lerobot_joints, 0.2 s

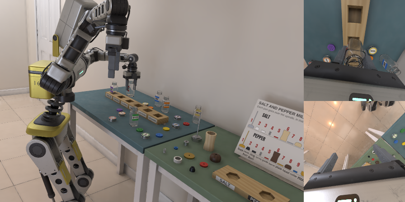R joints 151 -9 107 76 31 102 117, 331 -440 441, 0 0 -100, 0 100 0, 110. L joints 74 90 -71 109 -89 93 140, 347 446 128, 0 0 -100, 86 51 0, 46. Torso joints 423. Base. Camera 440 -1345 644, 3 95 -32, 100 0 10
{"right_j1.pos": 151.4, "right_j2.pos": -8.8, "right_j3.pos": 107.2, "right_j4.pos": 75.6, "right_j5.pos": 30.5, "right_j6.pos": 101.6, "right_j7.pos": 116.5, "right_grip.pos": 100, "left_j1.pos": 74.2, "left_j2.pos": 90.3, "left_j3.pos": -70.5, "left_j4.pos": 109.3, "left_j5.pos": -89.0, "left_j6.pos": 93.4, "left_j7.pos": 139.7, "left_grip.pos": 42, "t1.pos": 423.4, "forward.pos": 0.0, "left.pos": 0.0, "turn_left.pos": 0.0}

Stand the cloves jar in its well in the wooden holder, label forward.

{"right_j1.pos": 151.4, "right_j2.pos": -8.8, "right_j3.pos": 107.2, "right_j4.pos": 75.6, "right_j5.pos": 30.5, "right_j6.pos": 101.6, "right_j7.pos": 116.5, "right_grip.pos": 100, "left_j1.pos": 73.1, "left_j2.pos": 90.6, "left_j3.pos": -70.9, "left_j4.pos": 110.4, "left_j5.pos": -89.3, "left_j6.pos": 92.1, "left_j7.pos": 148.8, "left_grip.pos": 33, "t1.pos": 423.5, "forward.pos": 0.0, "left.pos": 0.0, "turn_left.pos": 0.0}
